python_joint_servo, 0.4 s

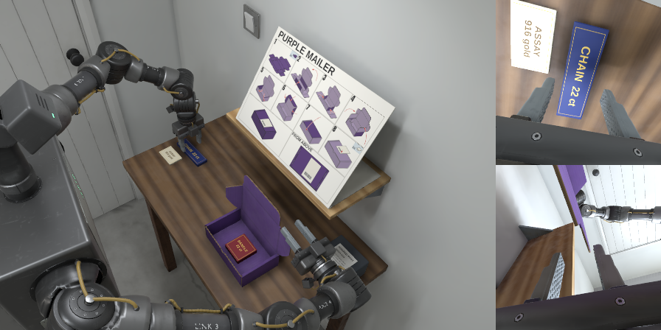R joints 62 23 -72 39 -61 78 18, 603 -125 219, -9 99 14, -99 -11 12, 40. L joints 83 48 -115 73 -60 4 37, 539 470 54, 0 0 -100, 99 16 0, 61. Torso joints 816. Base. Camera 181 -644 1212, 32 59 -74, 88 -48 0
right.servo_j([1.074, 0.408, -1.257, 0.672, -1.063, 1.355, 0.314])
right.gripper.move(0.040)
left.servo_j([1.445, 0.838, -2.001, 1.273, -1.043, 0.069, 0.637])
left.gripper.move(0.061)
torso.move(0.816)
base.move(0.000, 0.000, 0.000)

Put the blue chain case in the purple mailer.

right.servo_j([1.073, 0.410, -1.253, 0.675, -1.066, 1.351, 0.311])
left.servo_j([1.356, 0.797, -2.001, 1.183, -0.973, 0.072, 0.606])
left.gripper.move(0.041)
